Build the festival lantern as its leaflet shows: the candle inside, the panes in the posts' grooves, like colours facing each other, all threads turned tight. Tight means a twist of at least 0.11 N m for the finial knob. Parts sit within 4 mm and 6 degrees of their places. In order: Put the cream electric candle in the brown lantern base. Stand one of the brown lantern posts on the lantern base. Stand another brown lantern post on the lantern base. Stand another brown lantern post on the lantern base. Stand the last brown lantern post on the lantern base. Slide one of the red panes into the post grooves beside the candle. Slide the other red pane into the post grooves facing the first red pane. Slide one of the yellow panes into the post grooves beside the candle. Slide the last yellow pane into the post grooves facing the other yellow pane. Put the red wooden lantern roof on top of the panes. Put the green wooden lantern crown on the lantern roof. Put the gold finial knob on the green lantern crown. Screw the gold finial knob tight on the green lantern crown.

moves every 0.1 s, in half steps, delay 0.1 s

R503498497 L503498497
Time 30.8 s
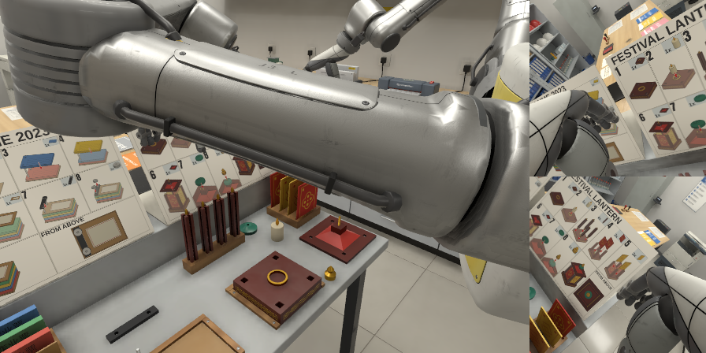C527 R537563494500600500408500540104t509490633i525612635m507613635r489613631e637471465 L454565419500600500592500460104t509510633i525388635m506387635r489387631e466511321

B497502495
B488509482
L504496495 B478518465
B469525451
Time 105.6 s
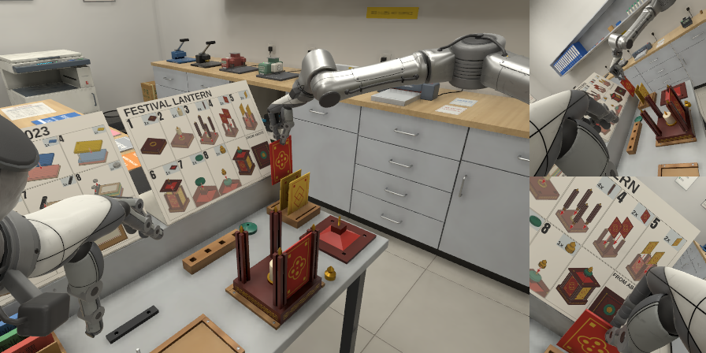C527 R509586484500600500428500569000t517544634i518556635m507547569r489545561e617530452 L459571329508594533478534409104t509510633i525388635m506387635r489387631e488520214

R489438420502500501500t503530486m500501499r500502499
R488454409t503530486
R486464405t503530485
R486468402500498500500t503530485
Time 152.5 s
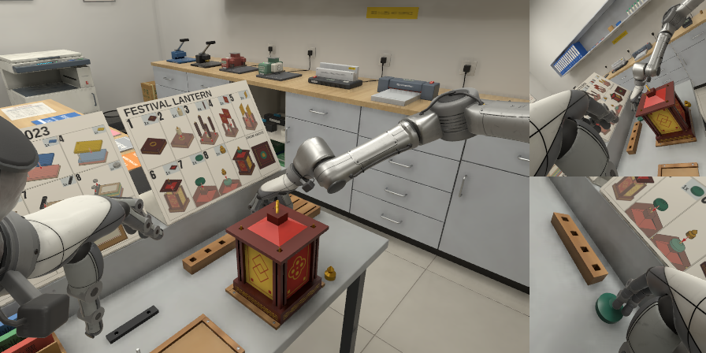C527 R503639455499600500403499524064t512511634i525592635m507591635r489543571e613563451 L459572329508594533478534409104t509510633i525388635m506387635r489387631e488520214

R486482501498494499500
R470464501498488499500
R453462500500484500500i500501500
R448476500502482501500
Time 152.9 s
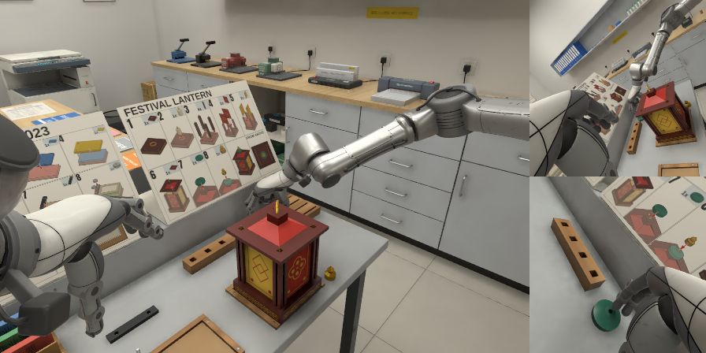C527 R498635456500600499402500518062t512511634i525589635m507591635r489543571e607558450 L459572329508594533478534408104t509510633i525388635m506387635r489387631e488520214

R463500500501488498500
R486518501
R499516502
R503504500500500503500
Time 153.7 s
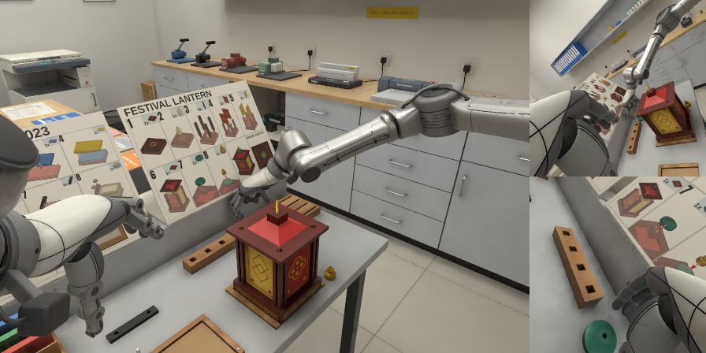C527 R491636456500600500401500511063t512511634i525590635m507591635r489543571e600559447 L459572329508594533478534409104t509510633i525388635m506387635r489387631e488520214

R504516498
R506532500
R503534500e486518491
R503528500
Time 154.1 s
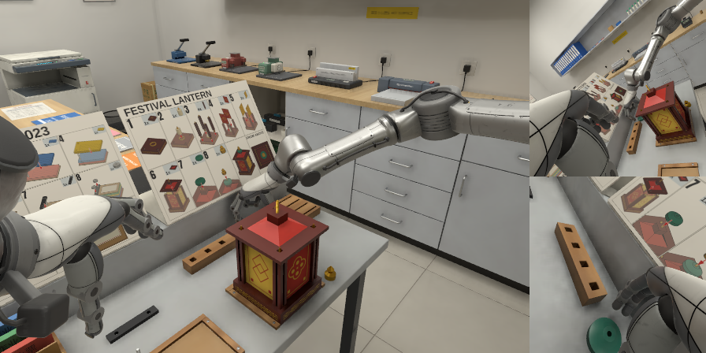C527 R491641456500600500401500511063t512511634i525590635m507591635r489543571e599561446 L459572329508594533478534409104t509510633i525388635m506387635r489387631e488520214

R504516498
hold
hold
hold
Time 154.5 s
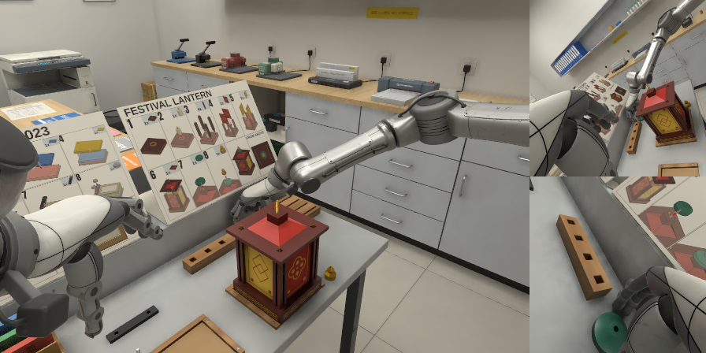C527 R491644456499600500401499511063t512512634i525590635m507591635r489543571e599563446 L459572329508594533478534409104t509510633i525388635m506387635r489387631e488520214

Rt500502500i500498500m500499500
Rt501505500i500495500m500495500
hold
Rt501505500i500495500m500495500
Rt501504500i500495500m500496500
Rt501504500i500495500m500496500
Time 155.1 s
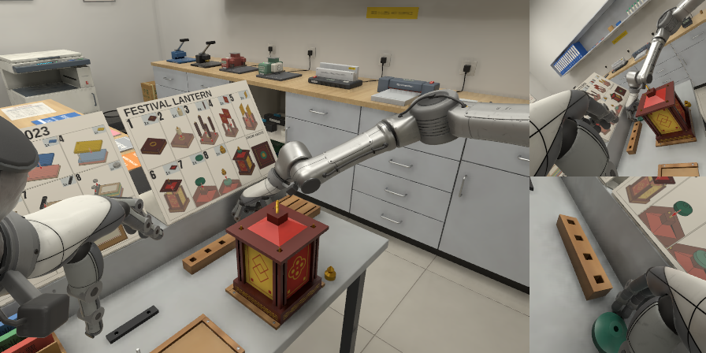C527 R491644456499600500401499511055t513515634i526586635m507585635r489543571e599563446 L459572329508594533478534409104t509510633i525388635m506387635r489387631e488520214

Rt501504500i500495500m500496500
Rt501504500i500495500m500496500
Ri500495500m500496501
Rt500499500i500495500m500496500
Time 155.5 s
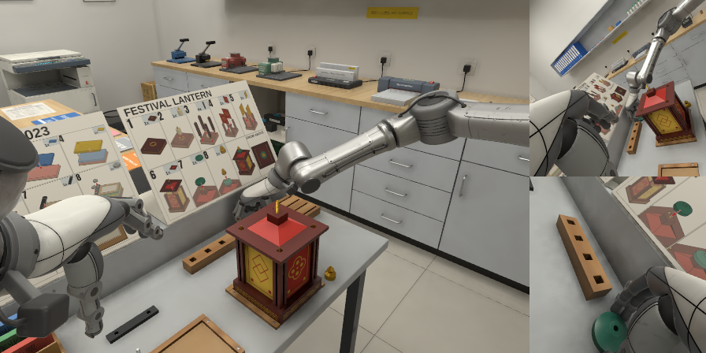C527 R491644456499600500401499511047t513518634i526582636m507580635r489543571e599563446 L459572329508594533478534409104t509510633i525388635m506387635r489387631e488520214

Rt500500501i500499500m501500500
Rt500505500i500499500m500499500r500500499
Rt501509499i499498499m500498499r500500497
R503498500t501508499
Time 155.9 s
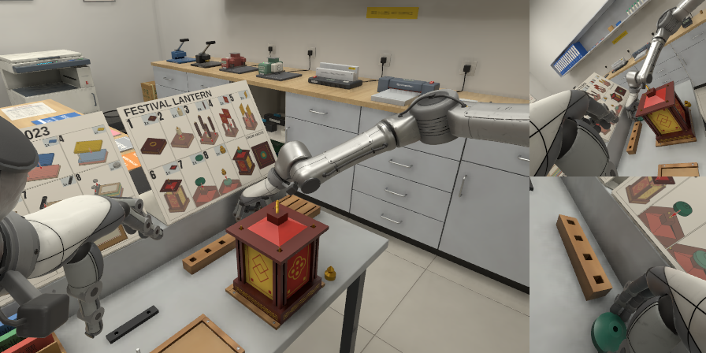C527 R491644456500600500401500511046t513518634i526581636m507580635r489543570e599562446 L459572329508594533478534409104t509510633i525388635m506387635r489387631e488520214

R503492500t501508499i499495499m500496499r500500497
R503484500t500507499r500500497
R503476500t500507499i500495500r500500497
R504458498t500507499i500496500r500501497
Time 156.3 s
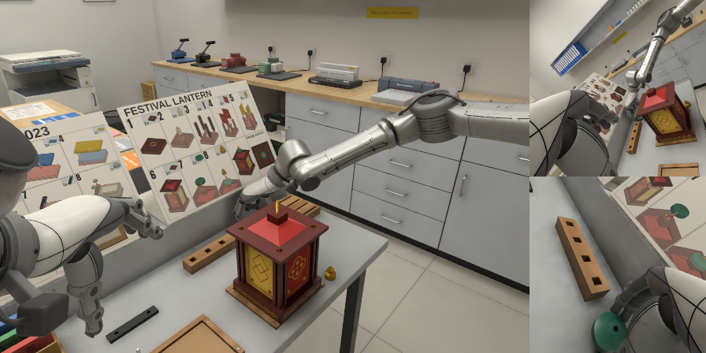C527 R491641456500600500401500511045t513519634i525581635m507579635r489544566e600561447 L459572329508594533478534409104t509510633i525388635m506387635r489387631e488520214

R504436498
R505414494t500508499r500501498
R506402484e506436508
R510400467500506500500t500508499r500501498e511438509
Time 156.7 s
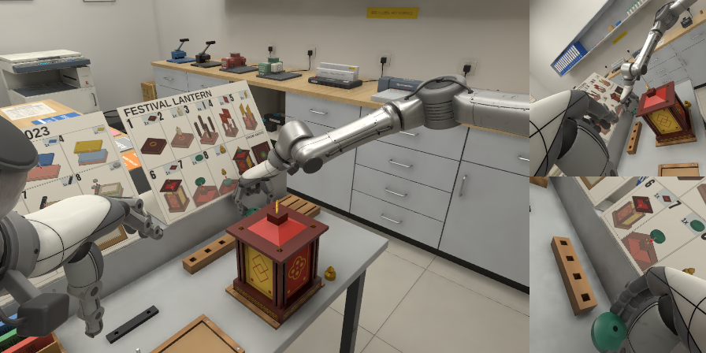C527 R491624454499600500401499511045t513519634i526581636m507579635r489545563e603550449 L459571329508594533478534409104t509510633i525388635m506387635r489387631e488520214

R517408449498510499500
R520420436498514499500
R521422429500516500500
R523428423500516497500
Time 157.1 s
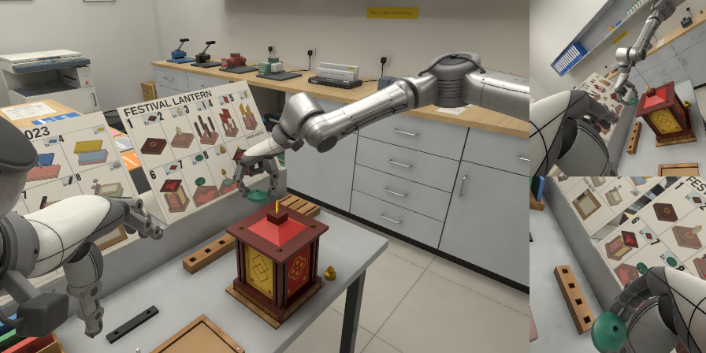C527 R494606441499600500402499521045t513519634i526581636m507579635r489546562e607541451 L459572329508594533478534409104t509510633i525388635m506387635r489387631e488521214

R522430422498514499500
R522430422498514499500
R522428422498516499500e483452489
R522430422500516497500e480448486
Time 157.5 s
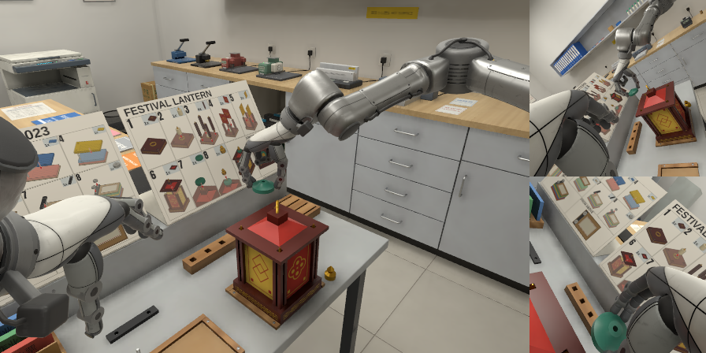C527 R499590424499600500405499532045t513519634i526581636m507579635r489546562e607532450 L459572329508594533478534409104t509510633i525388635m506387635r489387631e488520214

R523430420500514497500e476450482
R524434418498516499500e473454480
R523442420498518499500e470454477
R520480430500514497500
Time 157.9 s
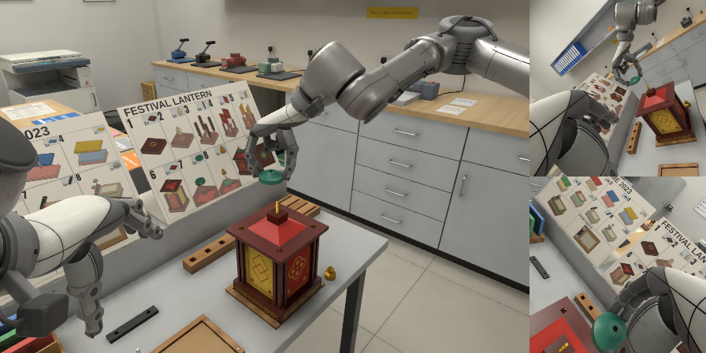C527 R503577407499600500410499544045t513519634i526581636m507579635r489546562e602521446 L459572329508594533478534409104t509510633i525388635m506387635r489387631e488520214

R517518443501508498500
R510538469500504500500
R505540491498502499500
R504524498
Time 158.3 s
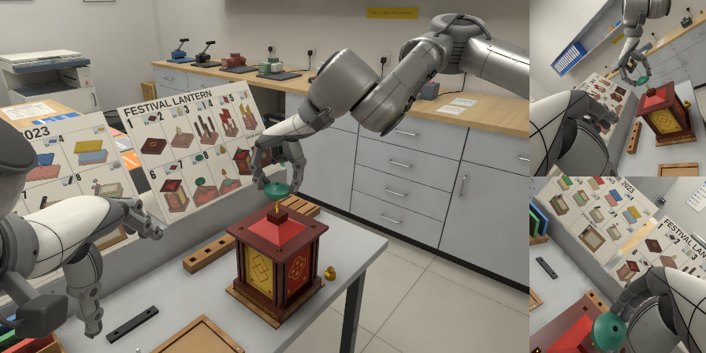C527 R505583399500600500412500548045t513519634i526581636m507579635r489546562e597524444 L459572329508594533478534409104t509510633i525388635m506387635r489387631e487520214

hold
R504498498
hold
R503500500
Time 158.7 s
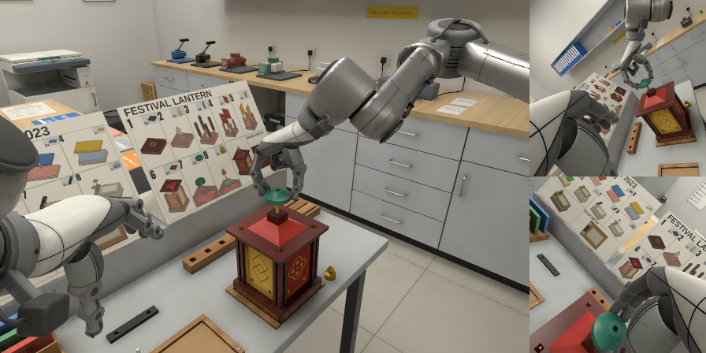C527 R505584399500600500412500548045t513519634i526581636m507579635r489546562e597525444 L459572329508594533478534409104t509510633i525388635m506387635r489387631e488520214

R503506500
R503514500
R503522500
R503526500
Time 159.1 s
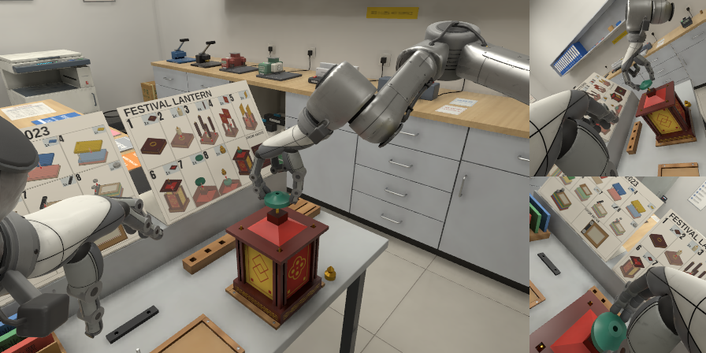C527 R505587399500600500412500548045t513519634i526581636m507579635r489546562e597527445 L459572329508594533478534409104t509510633i525388635m506387635r489387631e488520214

R504528501
R504526501
R503516500
R503504500
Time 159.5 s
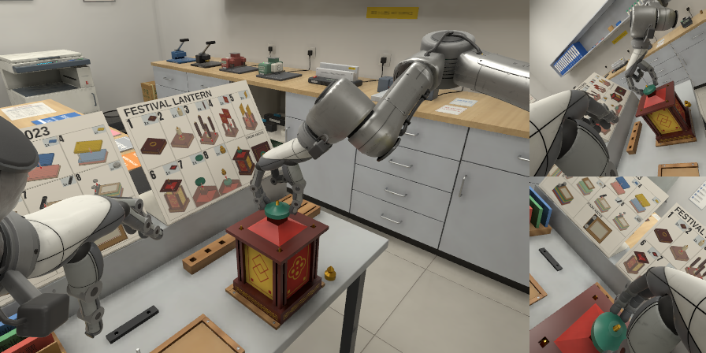C527 R505592399500600500412500548045t513519634i526581636m507579635r489546562e596531445 L459572329508594533478534409104t509510633i525388635m506387635r489387631e488520214

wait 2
Rt500506500i500497500m500498500
Rt500502500i500499500m500499500
Rt500499500i500501500m500501500
hold
Rt500499500i500501500m500501500
Rt500499500i500501500m500501500
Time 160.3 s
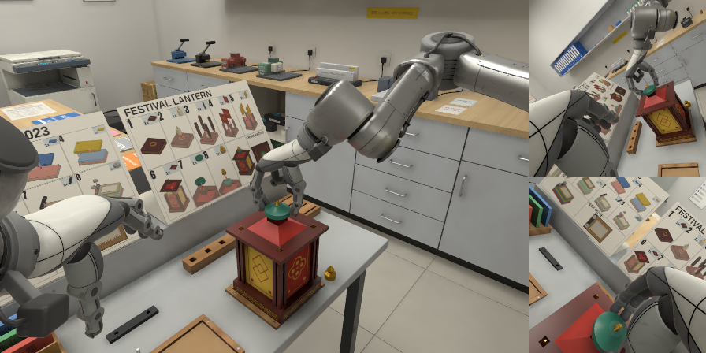C527 R505593399500600500412500548048t513517634i526582636m507580635r489546562e596531445 L459572329508594533478534409104t509510633i525388635m506387635r489387631e488520214

Rt500497500i500503500m500503500
Rt499494500i500507500m500508500r500499503
Rt499494500i500508500m500509500r500499506
Rt499497500r500498507
Rr500499505
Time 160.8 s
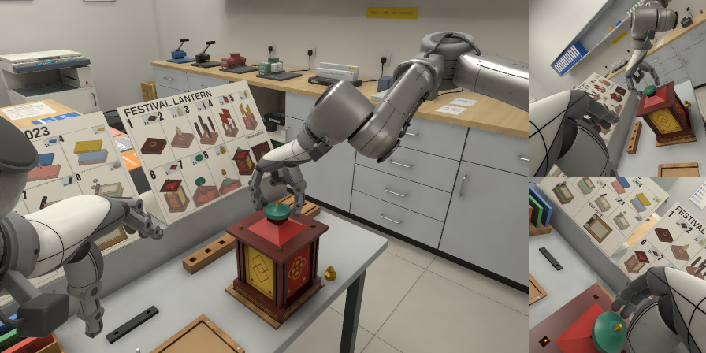C527 R505592399500600500412500548062t512511634i526589636m507589635r489544566e596531445 L459572329508594533478534409104t509510633i525388635m506387635r489387631e488520214

Rr500499503
Rr500500502
hold
R503494500
R503470500
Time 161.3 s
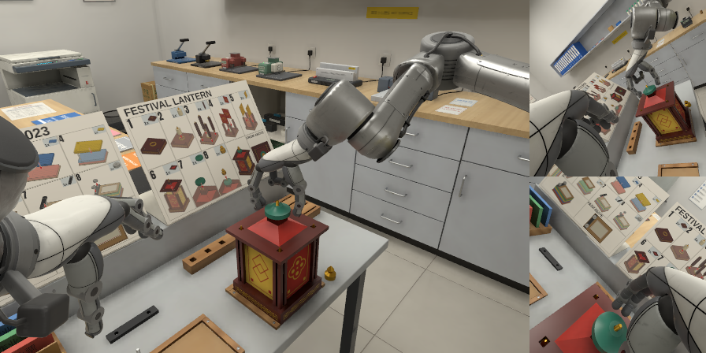C527 R505592399500600500412500548063t512511634i526591636m507590635r489543571e596531445 L459572329508594533478534409104t509510633i525388635m506387635r489387631e488520214

R504444501e507458495
R513426503
R526422506500502500500
R545456512500514500500
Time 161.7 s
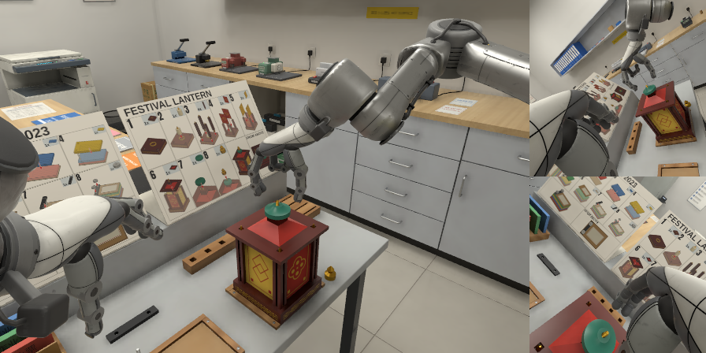C527 R506580400500600500412500548063t512511634i526591636m507590635r489543571e600521445 L459572329508594533478534409104t509510633i525388635m506387635r489387631e488520214

R563498519500526500500
R576528525500530500500
R582546524500532500500e535514517
R576564522501532498500e524526515
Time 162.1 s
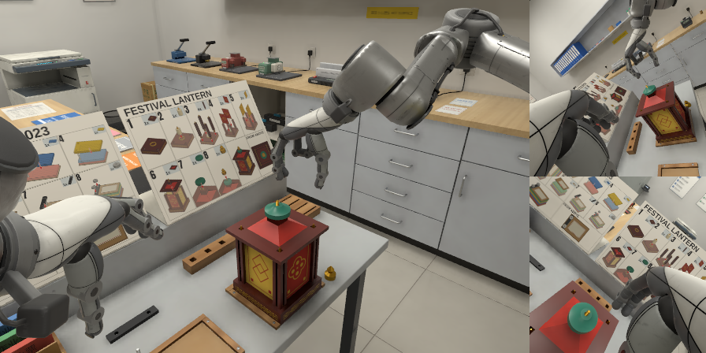C527 R520581404499600500423499563063t512511634i526591636m507590635r489543571e609522448 L459572329508594533478534409104t509510633i525388635m506387635r489387631e488520214

R564578517500528497500
R547586513500520497500
R533586510501514498500
R526586506
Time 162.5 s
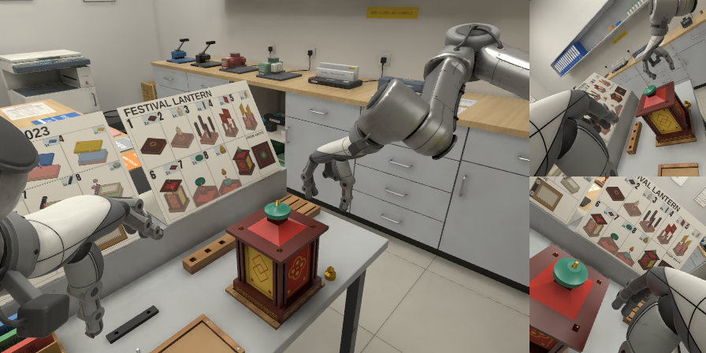C527 R532597407500600500435500576063t512511634i526591636m507590635r489543571e611533451 L459572329508594533478534409104t509510633i525388635m506387635r489387631e488521214

R520584504500502500500e502558507
R516582503
R512582502
R507580501
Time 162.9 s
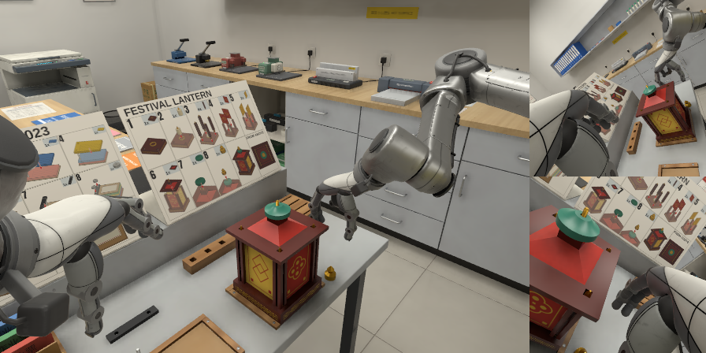C527 R535616408500600500437500578063t512511634i526591636m507590635r489543571e611547452 L459572329508594533478534409104t509510633i525388635m506387635r489387631e488520214

R506574500e495552496
R504560501
R504544501
R506522500
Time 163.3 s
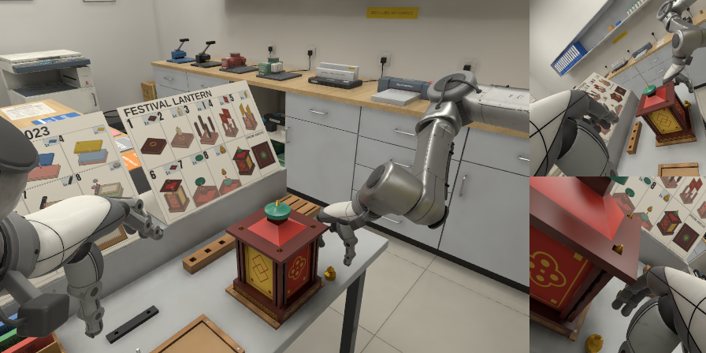C527 R536631408500600500437500578063t512511634i526591636m507590635r489543571e611557451 L459572329508594533478534409104t509510633i525388635m506387635r489387631e488521214

hold
hold
hold
Rt501503500i500497500m500497500
R502498501t501507500i500494500m500493500
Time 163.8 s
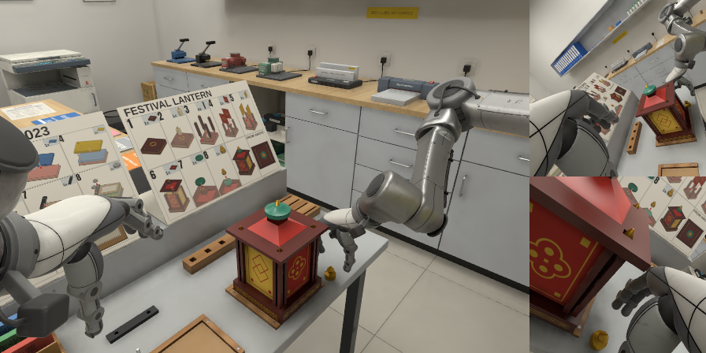C527 R536633408500600500437500578062t512512634i526590636m507590635r489543571e611557451 L459572329508594533478534409104t509510633i525388635m506387635r489387631e488521214

Rt502510500i500491500m500490500
Rt501504500i500495500m500495500
Rt501503500i500495500m500496500
Ri500498500m500499500
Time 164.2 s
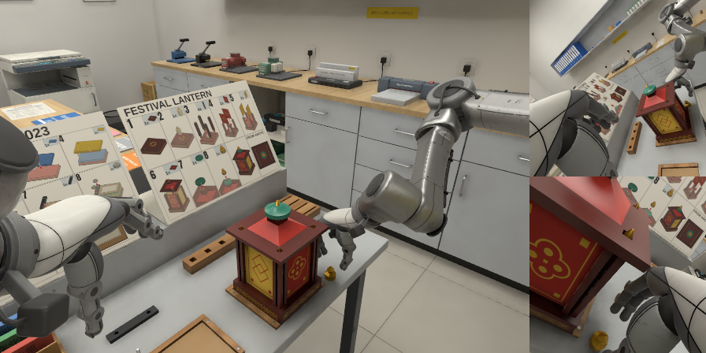C527 R536633408500600500437500578045t513520634i526581636m507581635r489543571e611557451 L459572329508594533478534409104t509510633i525388635m506387635r489387631e488521214

Rt500505499i499496499m500497499r500500498
Rt500501500i500499500m500499500r500500501
Rt500502500i500498500m500499500r500500501
Rt500499500i500501500m500501500
hold
Ri500501500
R503510500
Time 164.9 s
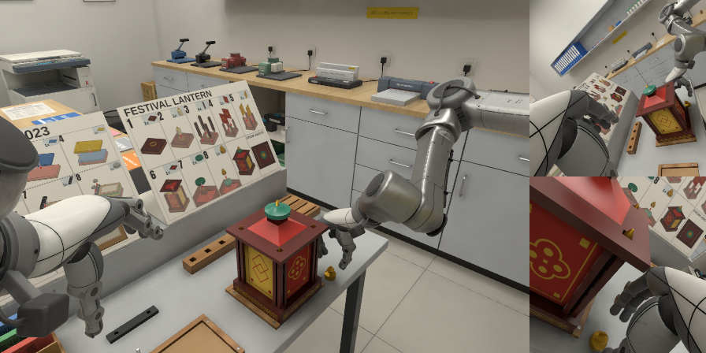C527 R536633408500600500437500578042t514522634i525580635m507580635r489543571e611557451 L459572329508594533478534409104t509510633i525388635m506387635r489387631e488521214

R502532501
R502546501
R503548500e495528493
R503534500e497520495
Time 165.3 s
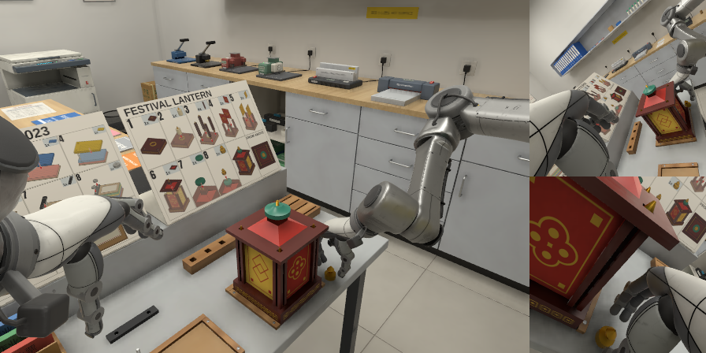C527 R536642408500600500437500578043t514521634i526580635m507580635r489543571e610563450 L459572329508594533478534409104t509510633i525388635m506387635r489387631e488520214

R503514500
hold
hold
hold
Rt500503501i500497500m500497501
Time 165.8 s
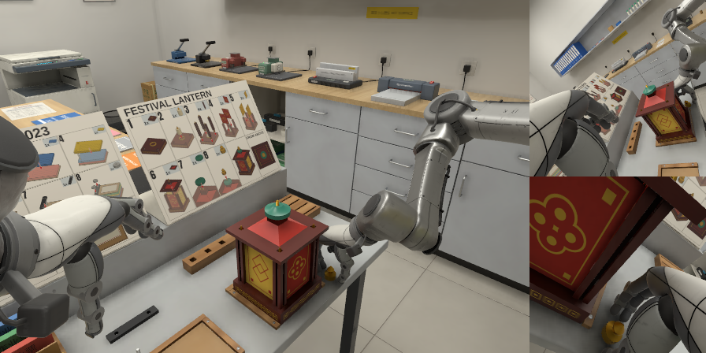C527 R536643408500600500437500578043t514521634i526580635m507580635r489543571e610565450 L459572329508594533478534409104t509510633i525388635m506387635r489387631e488520214

Rt501504501i500495500m500496501
Rt501504500i500495500m500495500
Rt501505500i500495500m500494500
Rt501505500i500495500m500494500
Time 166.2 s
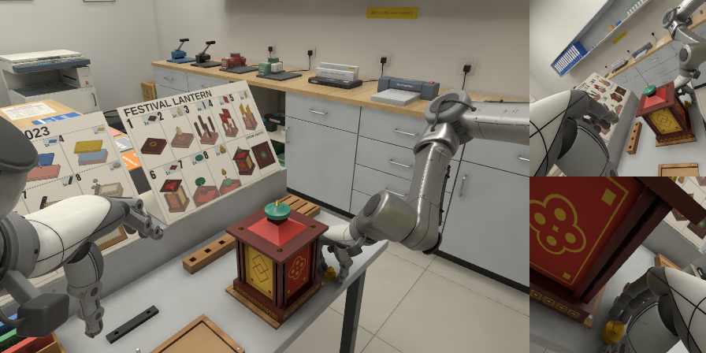C527 R536643408500600500437500578032t515526634i526574635m507574635r489543571e611565450 L459572329508594533478534409104t509510633i525388635m506387635r489387631e488520214

Ri500495500m500495500
Rt501504500i500495500m500494500
Rt501505500i500495500m500494500
Rt501505500i500495500m500494500
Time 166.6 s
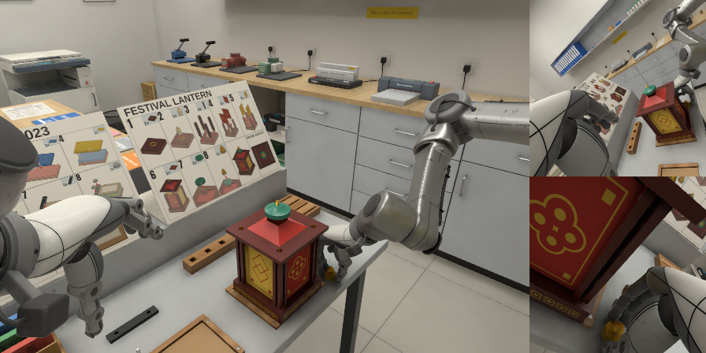C527 R536643408500600500437500578021t515531635i526568636m507567636r489543571e611565450 L459572329508594533478534409104t509510633i525388635m506387635r489387631e488520214

Rt500500499i500495500m500499500
Rt501505498i500498499m500497498
Rt501513497i499496498m499495497r500500497
Rt502520495i498494498m499492497
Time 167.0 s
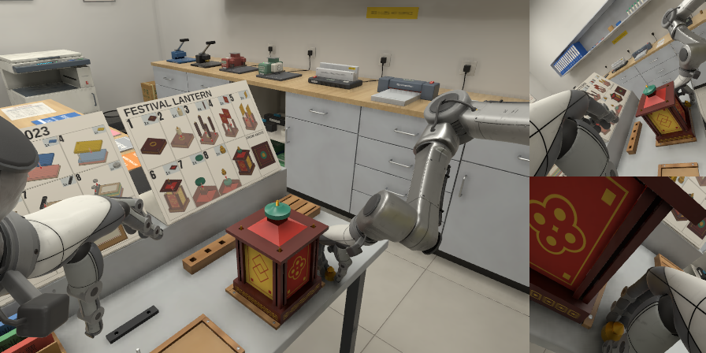C527 R536643408500600500437500578019t515531634i526566635m507566635r489543571e611565450 L459572329508594533478534409104t509510633i525388635m506387635r489387631e488520214

Rt502519495i498492498m499492497r500500497
R503478500t501517495i499491497m500491497r500500497
R503446500t501516495i499490496m500491496r500500497
R502416501t501516495r500500497e501444508
